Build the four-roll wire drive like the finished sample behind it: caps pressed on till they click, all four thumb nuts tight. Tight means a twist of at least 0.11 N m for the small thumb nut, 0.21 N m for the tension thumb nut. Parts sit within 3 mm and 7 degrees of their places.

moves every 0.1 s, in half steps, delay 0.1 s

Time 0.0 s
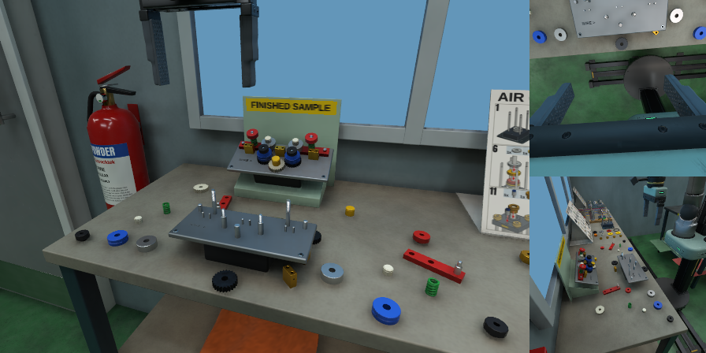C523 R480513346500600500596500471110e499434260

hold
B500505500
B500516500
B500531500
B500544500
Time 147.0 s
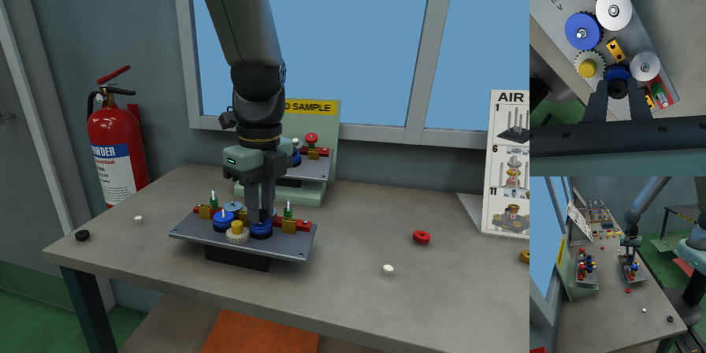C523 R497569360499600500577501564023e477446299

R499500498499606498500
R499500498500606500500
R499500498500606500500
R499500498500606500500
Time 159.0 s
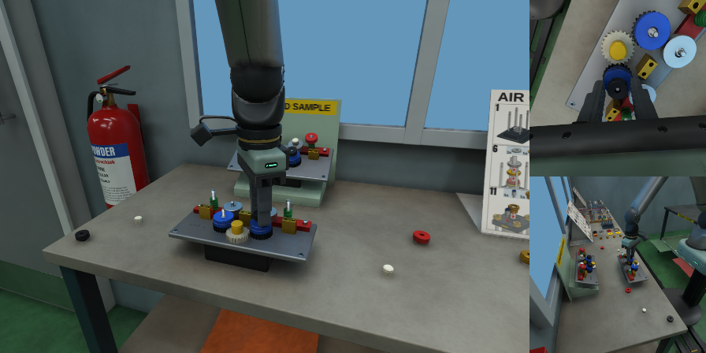C523 R497570360500600500467500594031e487447297

hold
hold
R500500500500506500500
R500500500500528500491e485498504
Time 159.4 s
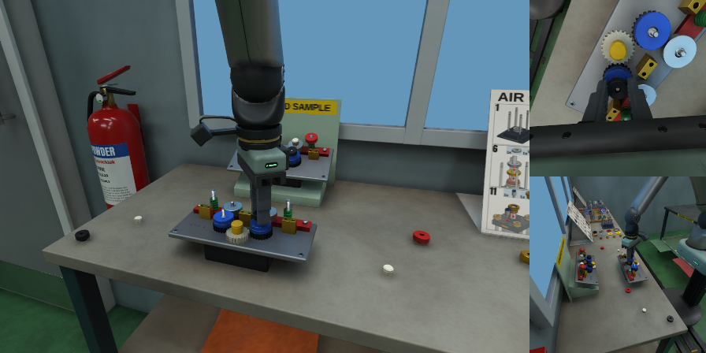C523 R497570360500600500468500595023e487447296

R500500500500554500500
R500500500500578500500
R500500500500598500500
R500500500500606500500
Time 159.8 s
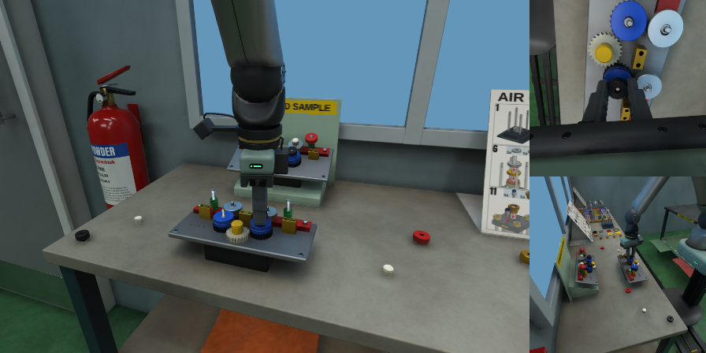C523 R497570360500600500515500599023e484446298

R500500500500606500500
R500500500500606500500
R500500500500606500500
R500500500500606500500
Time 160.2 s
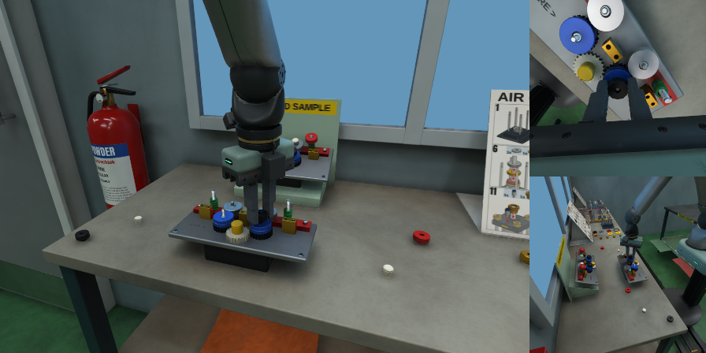C523 R497570360500600500583500556023e477446299

R500500500500606500500
R500500500500606500500
R500500500500606500500e464506511
R500500500500606500500
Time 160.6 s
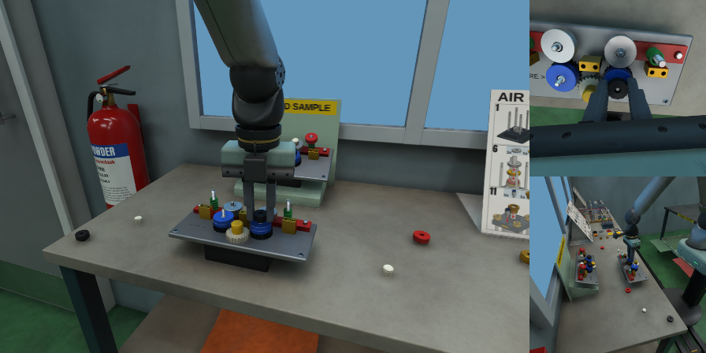C523 R497570360500600500597500477022e471447301

R500500500500608500500
R500500500500606500500
R500500500500606500500
R500500500500606500500
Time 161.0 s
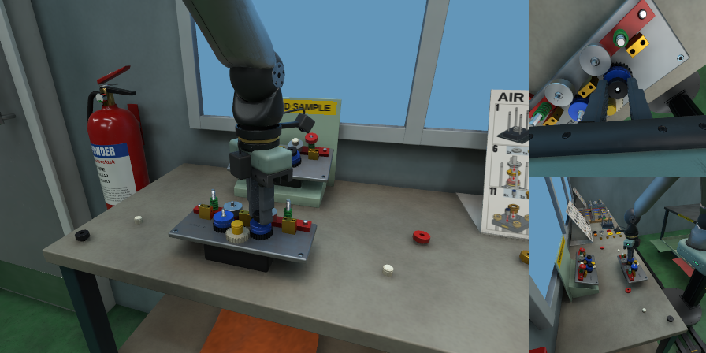C523 R497570360500600500550500413022e463448304

R500500500500606500500
R500500500500606500500
R500500500500608500500e458516515
R500500500500608500500
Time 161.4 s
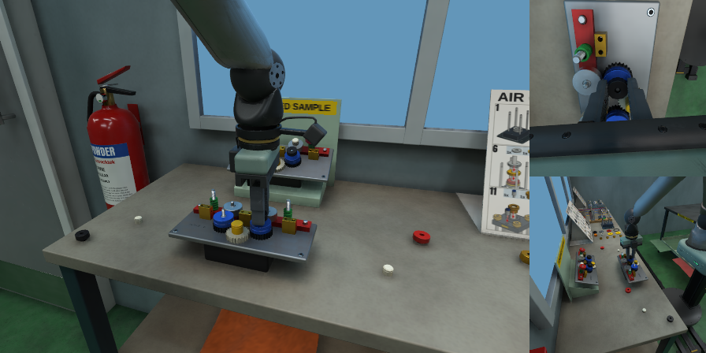C523 R497570360500600500470500405022e456451306

R500500500500606500500
R500500500500606500500
R500500500500602500500
R500500500500586500500
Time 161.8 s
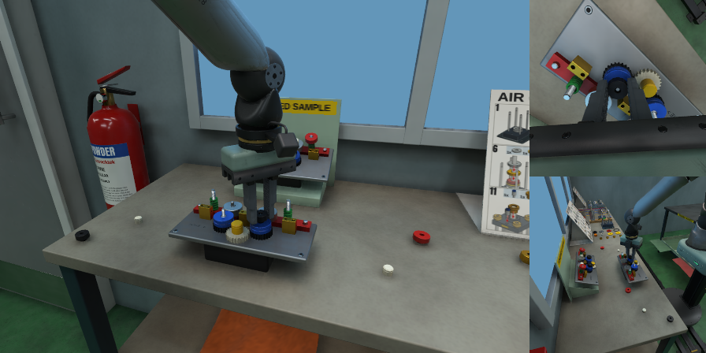C523 R497570360500600500410500457022e447455309

R500500500500568500500
R500500500500538500500
hold
hold
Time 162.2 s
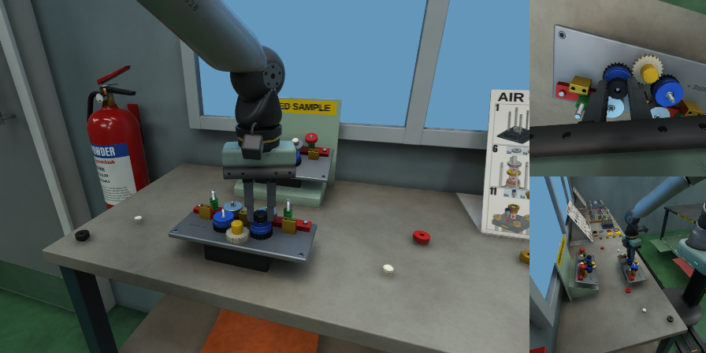C523 R497570360500600500400500497022e442458311

R500500500500500500515
R500500500500500500509
hold
hold
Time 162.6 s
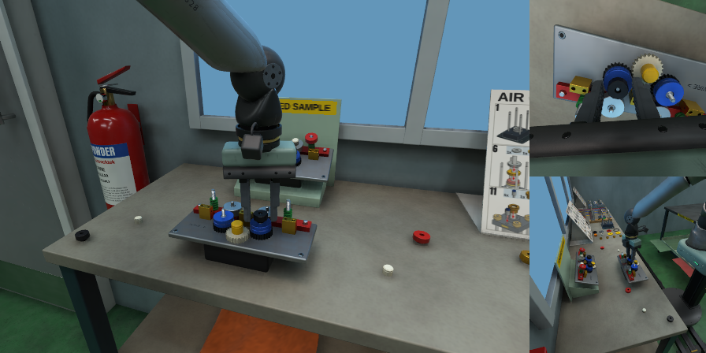C523 R497570360500600500400500498031e442458311

R499500498500494500500
R499500498500468500500
R500500500500440500500e517488494
R500500500500416500500
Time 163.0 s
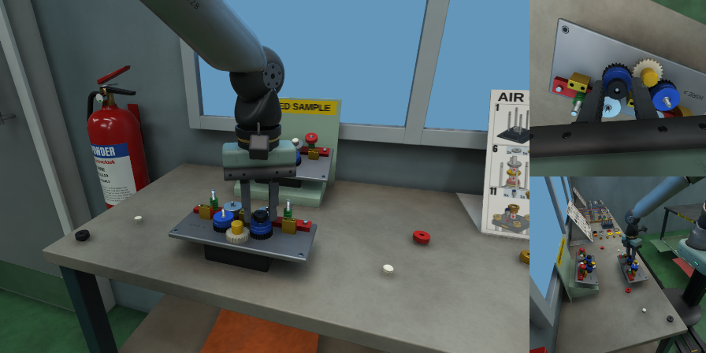C523 R497570359500600500402500480031e443457311

R500500500500400500500
R502500499500396500500
R500500500500394500500
R500500500500394500500
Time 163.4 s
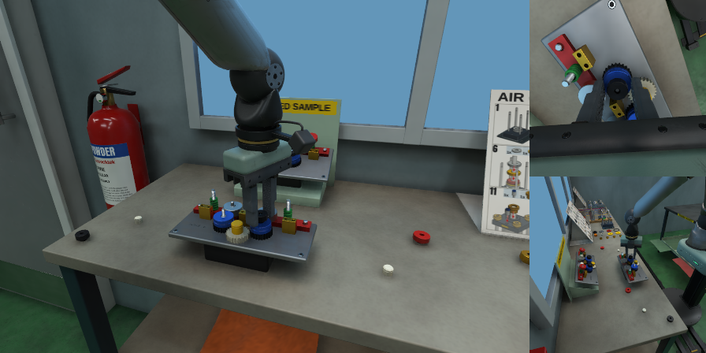C523 R497570359500600500442500418031e450453308

R500500500500394500500
R500500500500394500500
R500500500500394500500
R500498500498392501500e530494490
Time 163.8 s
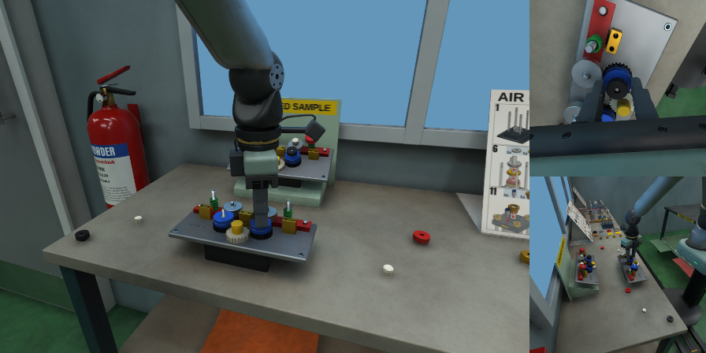C523 R497570359501600500521500402031e459449305

R500500500498394501500
R500500500501394502500
R500500500501394502500
R500500500500394500500
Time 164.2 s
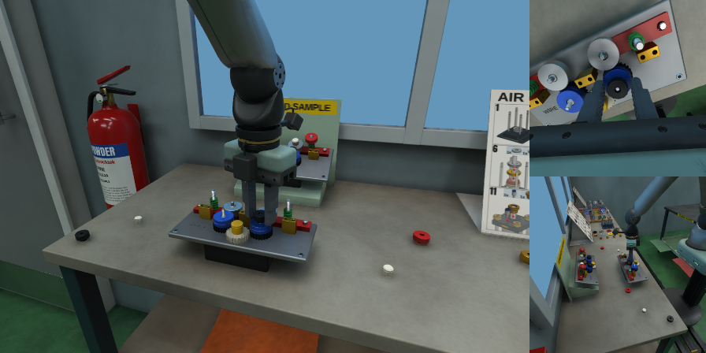C523 R497570359500600500586500449031e466448303

R500500500500394500500
R500500500500394500500
R500500500500394500500
R500500500500394500500
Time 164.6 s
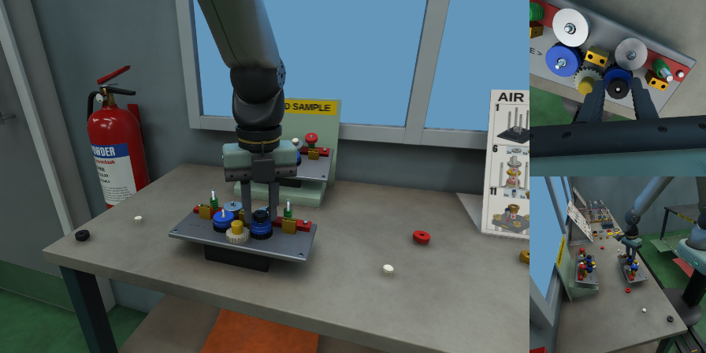C523 R497570359500600500596500529031e474447301

R500500500500394500500e523498494
R500500500500394500500
R500500500500394500500
R502500499500394500500
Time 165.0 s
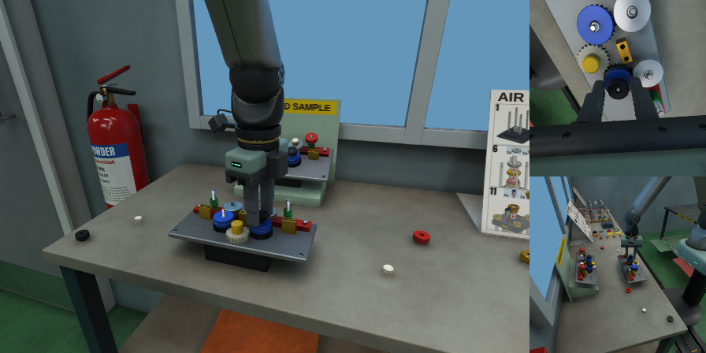C523 R497570359500600500544500590031e479446299

R500500500500394500500
R500500500500394500500
R500500500500396500500
R500500500500408500500
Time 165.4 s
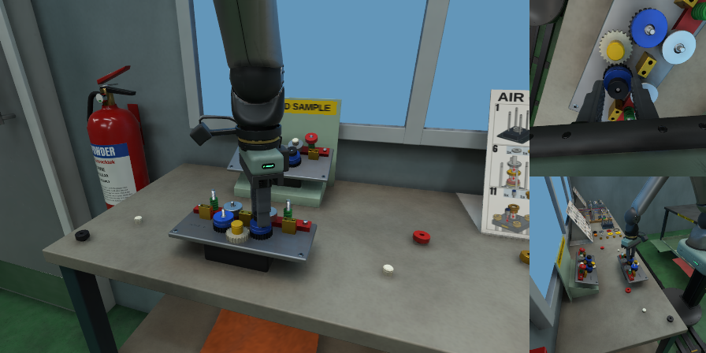C523 R497570359500600500464500593031e486447297

R500500500500428500500
R500500500500460500500
R500500500501486502500
hold
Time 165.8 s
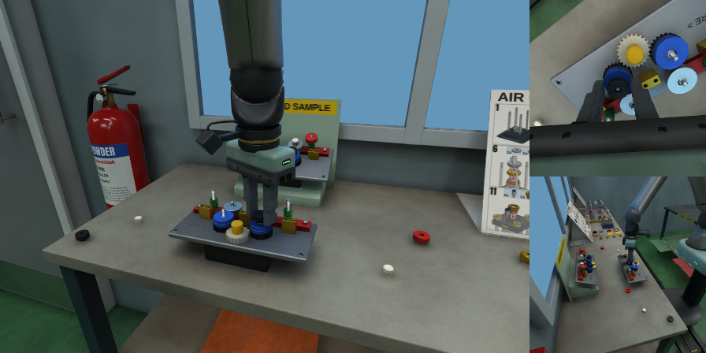C523 R497570359500600500427500569031e491447296

R500500500500502500483
hold
hold
hold
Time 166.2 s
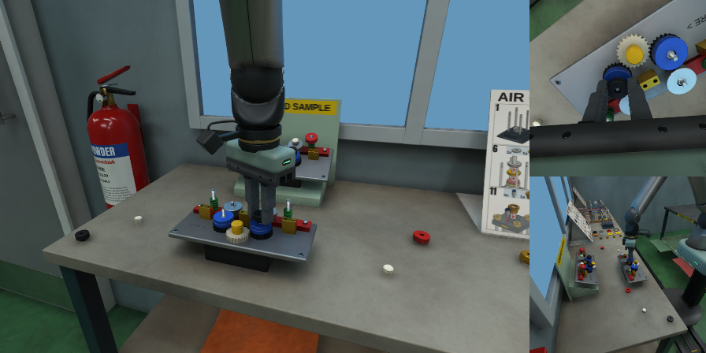C523 R497570360500600500427500569023e491448295

R500500500500504500500
R500500500500526500491
R500500500500554500500e477496506
R500500500500580500500
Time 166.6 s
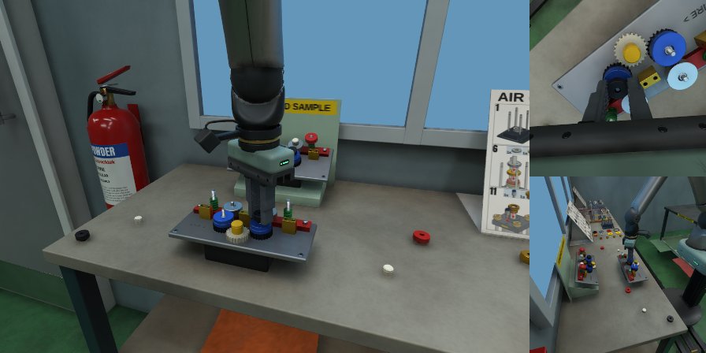C523 R497570360500600500438500579022e491447296

R500500500500598500500
R500500500500606500500
R500500500500606500500
R500500500500606500500
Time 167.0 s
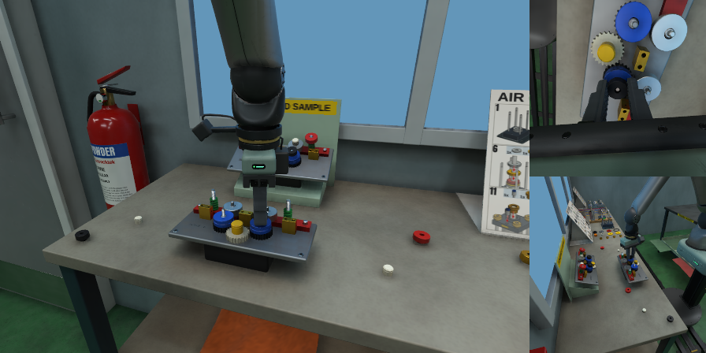C523 R497570360500600500509500600022e484447298

R500500500500606500500
R500500500500606500500
R500500500500606500500
R500500500500606500500
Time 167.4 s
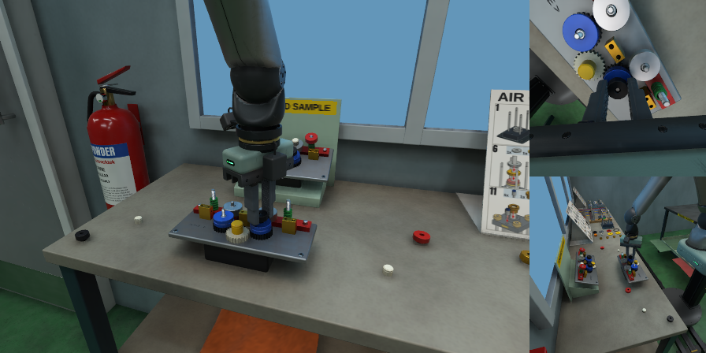C523 R497570360500600500579500561022e478446299

R500500500500606500500
R500500500500606500500e462504512
R500500500500608500500
R500500500500608500500
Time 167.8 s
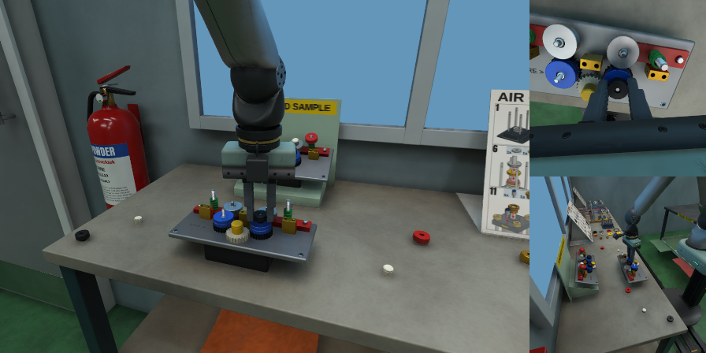C523 R497570360500600500599500484022e471447301

R500500500500606500500
R500500500500606500500
R500500500500606500500
R500500500500606500500
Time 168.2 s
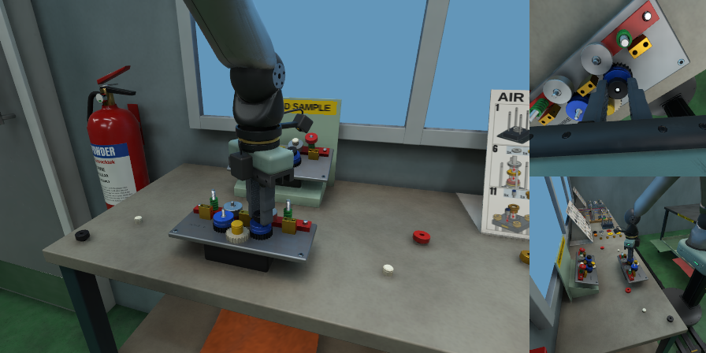C523 R497570360500600500555500416022e464448304

R500500500500606500500
R500500500500606500500
R500500500500606500500
R500502500500606500500e458518515
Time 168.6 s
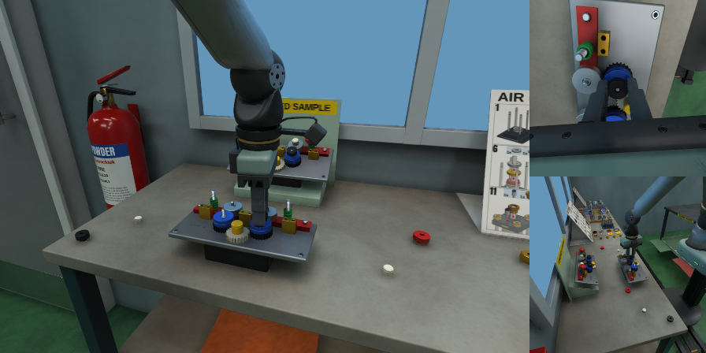C523 R497570360500600500476500403022e457450306

R500502500500604500500
R500500500500588500500
R500500500500568500500
R499502498500540500500
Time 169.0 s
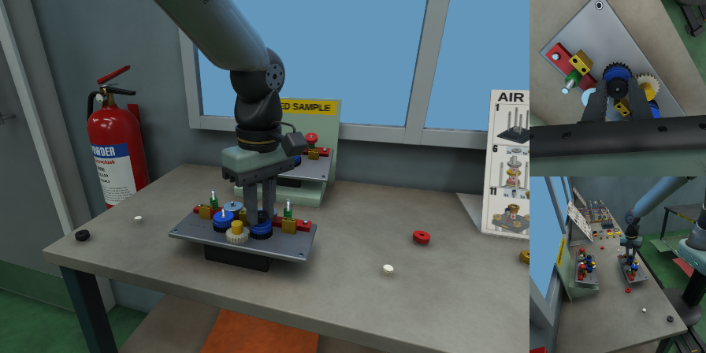C523 R497570360500600500419500441025e448454309

R500502500500514500500
hold
hold
R499502498500502500514
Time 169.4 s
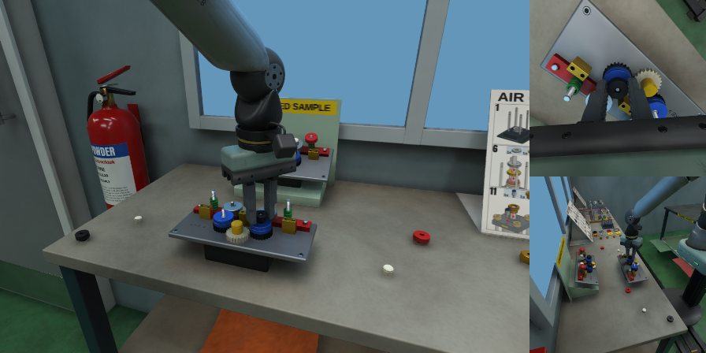C523 R497570360500600500413500451024e447455310

R499502498500502500507
R500500500
hold
hold
